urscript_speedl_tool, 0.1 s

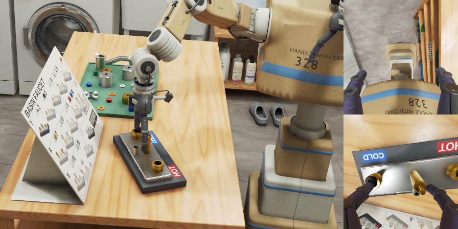R -26 869 1430, -1 100 1, 21 2 -98, 101, tips 0 -60 146, 0 58 147. L 523 624 1507, 0 100 0, -99 0 13, 126, tips 0 75 146, 0 -74 147. Base. Camera 1810, 4 48 87, 100 -8 0

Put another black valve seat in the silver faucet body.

speedl(in_tool([-0.008, 0.003, -0.042, 0.04, -0.01, -0.01]), a=5) # right
rq_move(53) # right
set_thumb([0.000, 0.000, 0.000]) # right
set_index([0.000, 0.000, 0.000]) # right
speedl(in_tool([0.004, 0.008, 0.002, 0.00, 0.00, 0.00]), a=5) # left
rq_move(0) # left
set_thumb([0.000, 0.000, 0.000]) # left
set_index([0.000, 0.000, 0.000]) # left
set_base([0.000, 0.000, 0.00])
